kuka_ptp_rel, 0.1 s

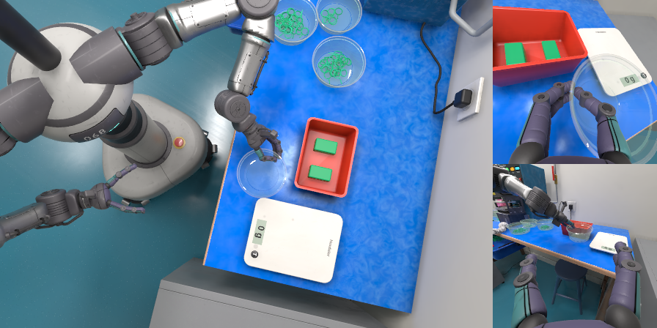R joints 130 29 21 143 -69 55 64, 260 -6 158, 33 94 -7, 94 -32 12, 83, tips 0 -50 96, 8 49 97, -8 49 97. L joints 139 78 26 136 30 62 13, 354 294 91, 76 19 -62, 37 -92 17, 0, tips 0 4 96, 8 -5 97, -8 -6 97. Torso joints 213. Camera 444 152 1056, -11 8 -99, 53 85 1

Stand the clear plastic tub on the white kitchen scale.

L: PTP_REL {A1 -4.15, A2 -7.32, A3 3.19, A4 -4.71, A5 1.64, A6 -0.61, A7 4.74}
